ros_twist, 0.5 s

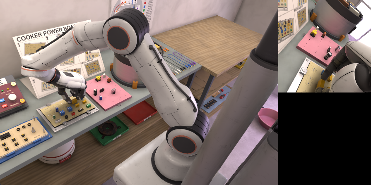R 604 81 35, -1 -8 -100, -5 -100 8, 8, tips 21 46 176, 22 88 178, 10 64 89, -14 61 80, -31 60 72. Base. Camera -111 488 780, 49 -60 -64, -69 -71 15

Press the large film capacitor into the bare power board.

twist: {linear: {x: 0.001, y: -0.001, z: -0.012}, angular: {x: 0.00, y: 0.00, z: 0.02}}
gripper: {position: 0.000}
thumb: {thumb_x: 0.000, thumb_y: 0.000, thumb_z: 0.000}
index: {index_x: 0.000, index_y: 0.000, index_z: 0.000}
middle: {middle_x: 0.000, middle_y: 0.000, middle_z: 0.000}
ring: {ring_x: 0.000, ring_y: 0.000, ring_z: 0.000}
little: {little_x: 0.000, little_y: 0.000, little_z: 0.000}
cmd_vel: {linear: {x: 0.000, y: 0.000}, angular: {z: 0.000}}
